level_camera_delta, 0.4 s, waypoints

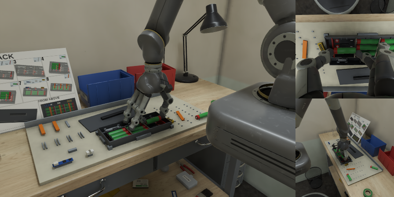R 20 377 729, 0 100 0, -87 0 -49, 61, tips 0 -43 176, 30 102 174, 0 41 178, -30 95 176. Base. Camera 436, 0 39 92, 100 -1 0

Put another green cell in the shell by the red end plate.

R501502500500500500503t500498500i500500501m500501500r500500500 B500500500
